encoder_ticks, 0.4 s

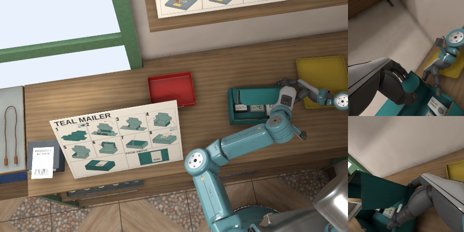R joints 57 41 -58 82 111 -29 30, 598 -96 858, -12 94 -32, 98 6 -20, 93, tips 19 -8 124, 21 99 126, 4 101 125. L joints 72 11 -58 111 22 -83 46, 547 -54 983, 32 -17 -93, -83 43 -36, 48, tips 15 -15 124, 21 -78 125, 4 -77 124. Torso joints 230. Base. Camera 160 400 2196, 30 -5 -95, -17 -99 0
2694,2518,1383,2983,3310,1713,2386,93,19,-8,124,21,99,126,4,101,125,2863,2178,1384,3309,2299,1099,2575,48,15,-15,124,21,-78,125,4,-77,124,230,0,0,2048

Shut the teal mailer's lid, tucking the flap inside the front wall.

2692,2519,1384,2987,3310,1715,2384,93,15,-8,124,21,102,125,4,100,125,2818,2179,1311,3306,2201,1105,2581,50,15,-14,124,21,-78,125,4,-80,126,229,0,0,2048
